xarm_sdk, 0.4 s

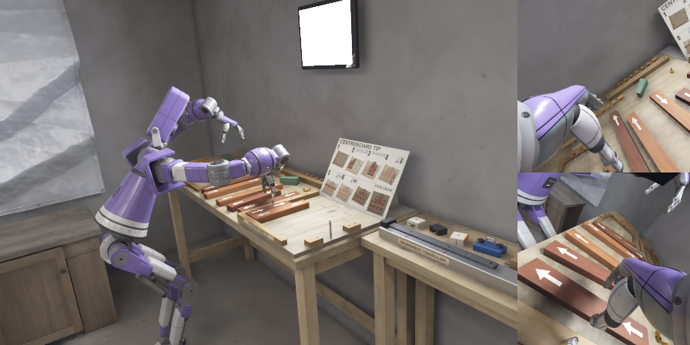R 490 -375 69, 0 0 -100, -1 100 0, 38, tips 15 10 124, 15 83 126, 6 43 74, -10 40 66. L 508 5 267, 0 0 -100, -100 0 0, 96, tips 15 12 123, 21 -106 124, 4 -106 125, -13 -107 122. Base. Camera -374 -1965 703, 44 85 -28, 87 -48 -10
right.set_servo_cartesian([490.3, -374.6, 69.3, -179.9, 0.0, -179.6])
right.set_gripper_position(333)
right.move_thumb(15.1, 10.4, 124.4)
right.move_index(15.4, 82.6, 125.5)
right.move_middle(6.2, 43.5, 73.8)
right.move_ring(-10.0, 40.4, 66.2)
left.set_servo_cartesian([507.9, 4.8, 266.7, 179.9, 0.0, -90.0])
left.set_gripper_position(850)
left.move_thumb(15.1, 12.0, 123.1)
left.move_index(21.1, -105.7, 124.2)
left.move_middle(4.0, -106.2, 125.3)
left.move_ring(-12.5, -106.9, 121.6)
base.move(0.0, 0.0, 0.0)

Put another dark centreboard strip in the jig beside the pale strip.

right.set_servo_cartesian([490.2, -374.9, 59.5, -179.8, 0.1, -179.7])
right.set_gripper_position(336)
right.move_thumb(15.2, 10.2, 124.4)
right.move_index(15.4, 82.7, 125.5)
right.move_middle(6.2, 43.3, 73.4)
right.move_ring(-10.0, 40.2, 65.4)
left.set_servo_cartesian([507.9, 4.9, 266.6, 180.0, -0.1, -90.0])
